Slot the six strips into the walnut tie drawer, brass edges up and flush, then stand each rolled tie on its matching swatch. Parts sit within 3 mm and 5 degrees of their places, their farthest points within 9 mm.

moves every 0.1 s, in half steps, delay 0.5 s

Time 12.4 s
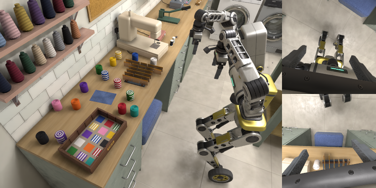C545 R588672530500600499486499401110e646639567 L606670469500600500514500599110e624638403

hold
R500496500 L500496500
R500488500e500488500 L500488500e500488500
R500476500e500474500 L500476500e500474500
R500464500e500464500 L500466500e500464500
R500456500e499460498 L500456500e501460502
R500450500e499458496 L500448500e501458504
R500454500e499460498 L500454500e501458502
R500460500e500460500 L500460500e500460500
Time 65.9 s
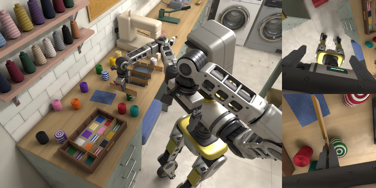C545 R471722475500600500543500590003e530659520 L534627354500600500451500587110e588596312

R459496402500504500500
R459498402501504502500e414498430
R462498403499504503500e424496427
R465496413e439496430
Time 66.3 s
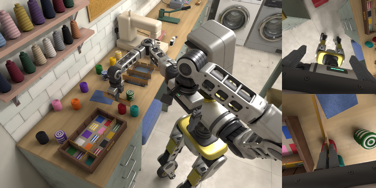C545 R464722455500600500545500589003e508660512 L534627354500600500451500587110e588596312

R472500427500502500500
R482510453
R490520478
R497514492498500501500
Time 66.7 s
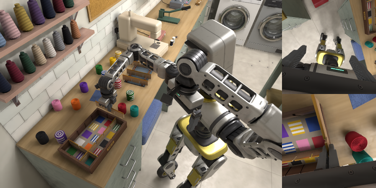C545 R454721431500600500548500588003e489659497 L534627354500600500451500587110e588595312

hold
hold
hold
R500502500
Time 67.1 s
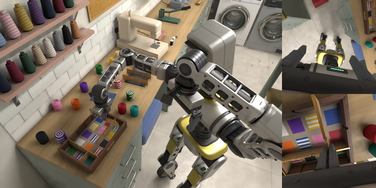C545 R451723423500600500549500587003e482660487 L534627354500600500451500587110e588595312

R500508500
R500512500
R500512500
R502510499498500501500
R502510499
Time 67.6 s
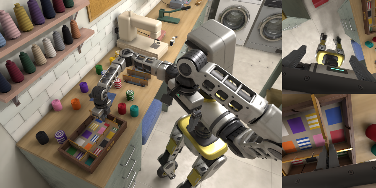C545 R451724422500600500549500587003e482660487 L534627354500600500451500587110e588595312

R500510500
R500512500
R500514500
R500514500
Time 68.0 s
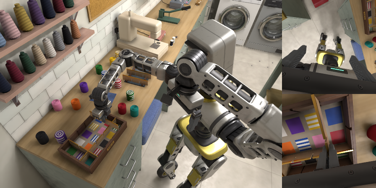C545 R451726422500600500549500587003e482661487 L534627354500600500451500587110e588595312

R500512500
R500512500
R500512500
R500512500
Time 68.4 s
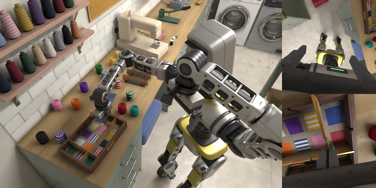C545 R451729422500600499549501587003e482662487 L535627354500600500451500587110e588595312

R500512500
R500512500
R500512500
R500512500
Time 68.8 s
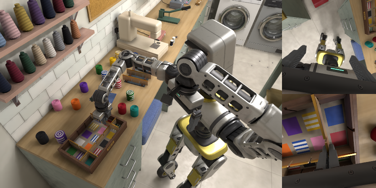C545 R451731422500600499549501587003e482663487 L535627354500600500451500587110e588595312

R500512500
R500512500
R500512500
R500512500
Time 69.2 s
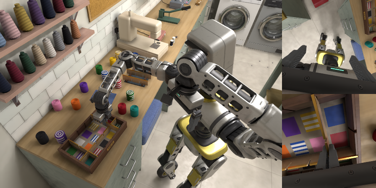C545 R451734423500600499549501587003e482663486 L535627354500600500451500587110e588595312

R500512500
R498512501
R500510500
hold
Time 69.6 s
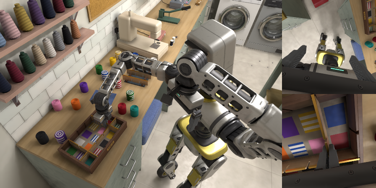C545 R451736422500600499549501587003e482664486 L535627354500600500451500587110e588595312

hold
R500506500500500500523
R498500501
hold
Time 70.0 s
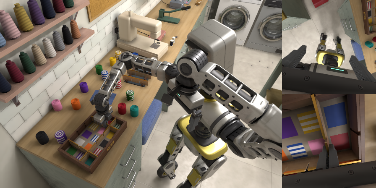C545 R451737422500600499549501587003e481665486 L535627354500600500451500587110e588595312

hold
R500498500
hold
hold
hold
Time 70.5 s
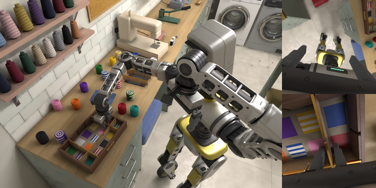C545 R451737422500600499549501587026e481665486 L534627354500600500451500587110e588595312

R500482500
R499464503
R491446510501498504500
R483438523503496508500
R479442554501494510500
R479454586500494511500
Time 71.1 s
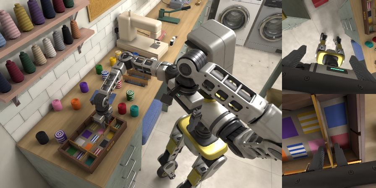C545 R451737422500600499549501587026e482664486 L534627354500600500451500587110e588595312

R487468602497496510500
R496474603493498505500
R503478605490502501500
R507478604489504500500
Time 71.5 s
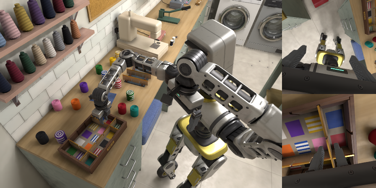C545 R447723429495600500546502589026e485661491 L534627354500600500451500587110e588595312

R511482604491502499500
R514484605491502499500e576504541
R518488606491504499500e574510536 Le499504503
R524490604490502497500e571510526
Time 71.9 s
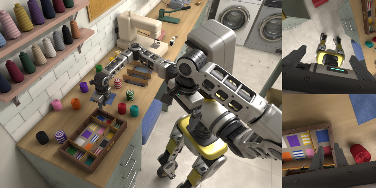C545 R446717451490599495545509589026e500659507 L534627354500600500451500587110e588595312

R532494603492500496500e572508524
R538498601495500498500
R543502599497500497500
R547504598
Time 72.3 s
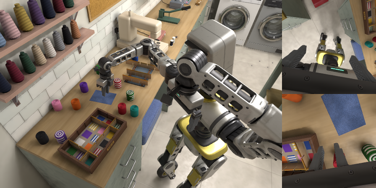C545 R449713472490599489547515587026e517660516 L534627354500600500451500587110e588596312

R553508596499500498500e564510507
R558512592499498498500
R559514590499498498500
R561514591499498498500
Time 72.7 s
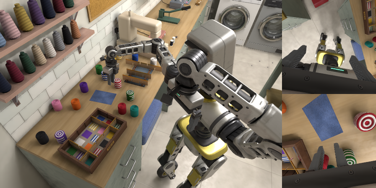C545 R456712494492598483548519586026e532661520 L535627354500600500451500587110e588596312

R563514590501498497500e540506499
R563514588501498497500e537506498
R561514589501496497500e525504498
R561514591e520502497 Le500500500
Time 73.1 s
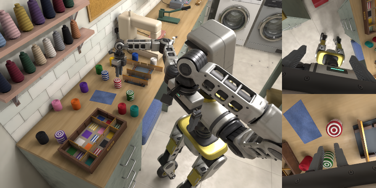C545 R470715517494598482547519586026e545662522 L535627354500600500451500587110e588595312

R561514591503496497500e516498497
R563512590506494498500e510498499 Le499504503
R563506590510492499500e512496498
R565504589514490497500
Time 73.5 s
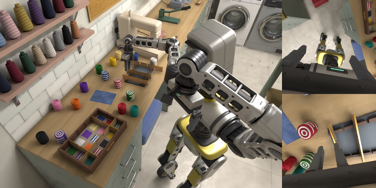C545 R484718537496598482546518587026e553663521 L535627354500600500451500587110e588595312

R554498576518488498500
R545498561520488497500
R528506537516490498500
R512516517510494499500
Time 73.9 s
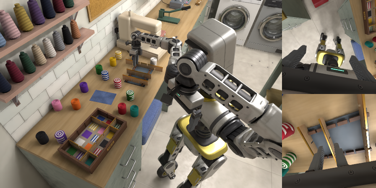C545 R498720557497599486542514590026e556663521 L534627354500600500451500587110e588596312

R501514504
hold
R500500500
hold
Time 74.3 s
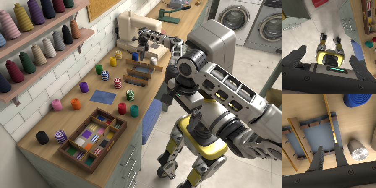C545 R508721570500600498535502594026e559661520 L535627354500600500451500587110e588596312

R500502500
R500512500
R500522500
R500536500
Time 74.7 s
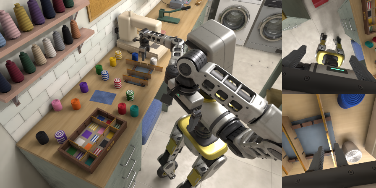C545 R508722571500600500534500594026e559661520 L535627354500600500451500587110e588596312

R500546500
R498546501e497526497
R498542501
R500534500
R500524500
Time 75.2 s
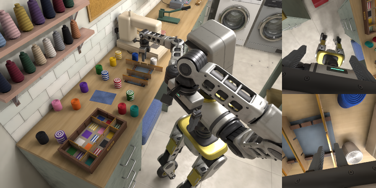C545 R508726571500600500534500594026e559663520 L535627354500600500451500587110e588596312

R500512500
hold
hold
hold
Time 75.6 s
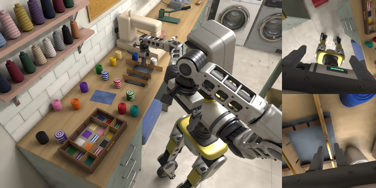C545 R508736571500600500534500594026e557668520 L534627354500600500451500587110e588596312

hold
R500500500500500500474
hold
hold
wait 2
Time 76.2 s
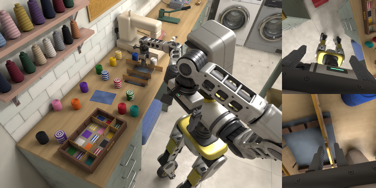C545 R508738571500600500534500594026e557669520 L534627354500600500451500587110e588596312

hold
R500484500
R499466498
R497446497
R487434492500498500500
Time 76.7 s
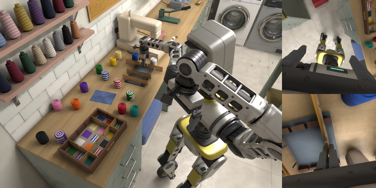C545 R508738571500600500534500594003e557669520 L534627354500600500451500587110e588596312

R459448474500490500500e494482500
R429472455500484500500e472492505
R411490444500482500500e460496506
R408496443500480500500e455502503
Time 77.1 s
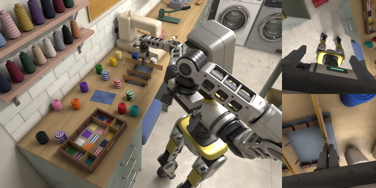C545 R508731571500600500534500594003e558665520 L534627354500600500451500587110e588596312

R407494441500480500500
R410496443500480500500
R410498443500480500500
R408498443501480502500e435500495
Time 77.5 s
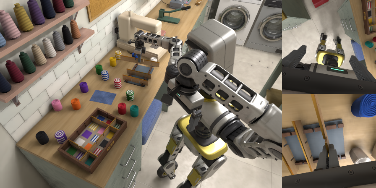C545 R492723561500600500522500597003e553662521 L534627354500600500451500587110e588596312

R408496443499480503500e427504492
R410494443498480501500e425500486
R409496441500480500500e417498480
R409496441500480500500
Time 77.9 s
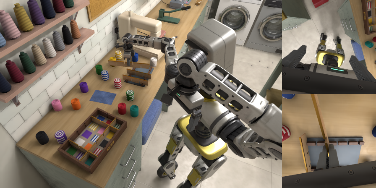C545 R474723550500600500509500600003e540661521 L535627354500600500451500587110e588595312

R408496443501480502500
R410496443501480502500
R414496437500480500500
R420496430500478500500
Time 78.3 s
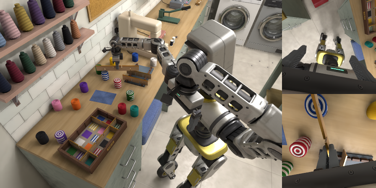C545 R454722537500600500494500600003e523661518 L535627354500600500451500587110e588596312

R430498421500478500500
R440498413501478502500
R454496404501476502500
R469496399500476500500
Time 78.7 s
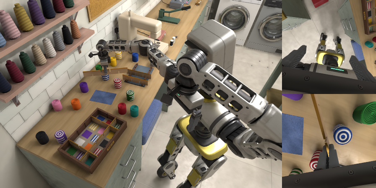C545 R434721524500600500478500598003e505660510 L534627354500600500451500587110e588596312

R484498395500478500500
R496500393500478500500
R509500393500478500500e490492491 Le498500501
R515498393500480500500
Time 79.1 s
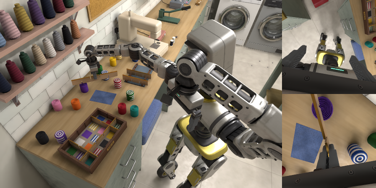C545 R421720505500600500462500592003e493659500 L534627354500600500451500587110e588596312

R518498394498480501500
R519500396499480498500
R518500394499480498500
R518500394500480500500
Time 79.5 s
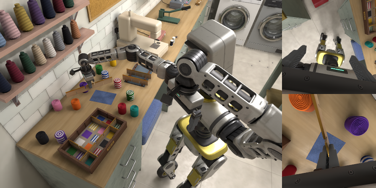C545 R420720482500600501446499584003e490659497 L534627354500600500451500587110e588596312

R518500394500480500500
R518500394500480500500e471494455
R518500394498480501500e469488449
R518498394498482501500e471494447
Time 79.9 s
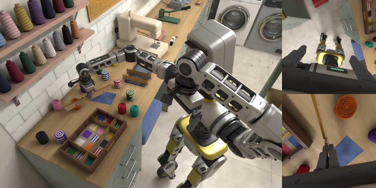C545 R424720455500600500433500574003e486658493 L534627354500600500451500587110e588596312

R518498394500482500500e469498437
R517500397500480500500
R514502408500482500500
R514504425500486500500
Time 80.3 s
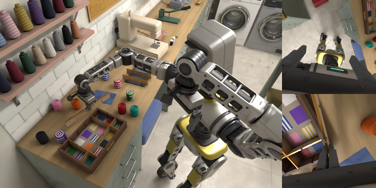C545 R428720432500600500422499563003e480657483 L534627354500600500451500587110e588596312

R510512450498490501500
R503518473
R501514491
hold
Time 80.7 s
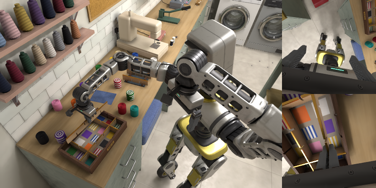C545 R431720413500600501415499553003e474657469 L534627354500600500451500587110e588596312

hold
hold
R500502500
R500506500
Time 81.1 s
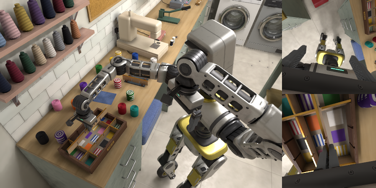C545 R432723405499600500413500549003e472658464 L534627354500600500451500587110e588596312

R501510502499500498500
R501512502
R500510500
R500510500
R500512500
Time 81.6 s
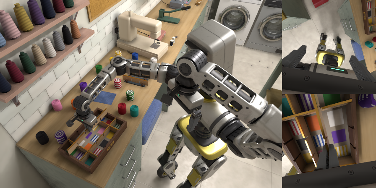C545 R432724405500600500413500549003e472658464 L534627354500600500451500587110e588596312

R500514500
R500518500502500499500
R500520500
R500524500
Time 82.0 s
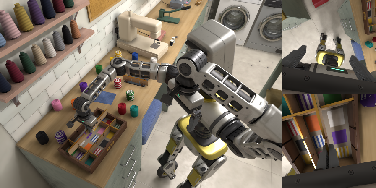C545 R432726406500600499413500549003e472659465 L535627354500600500451500587110e588596312

R500526500
R500526500
R500524500
R500524500
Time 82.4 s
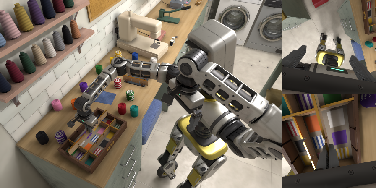C545 R432727406498600497413500549003e473660466 L535627354500600500451500587110e588596312

R500530500
R500534500
R500540500
R496504499500500500500
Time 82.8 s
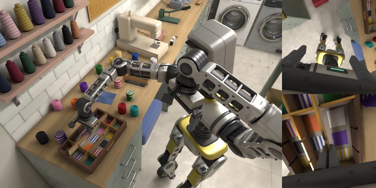C545 R432729406498600497413500549003e473661465 L535627354500600500451500587110e588596312

R497504499503500497500
hold
hold
hold
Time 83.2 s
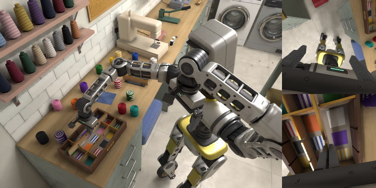C545 R432729406498600497413500549003e473661465 L536627354500600500451500587110e588595312

hold
R503504501
R504508501505500496500
R504512501
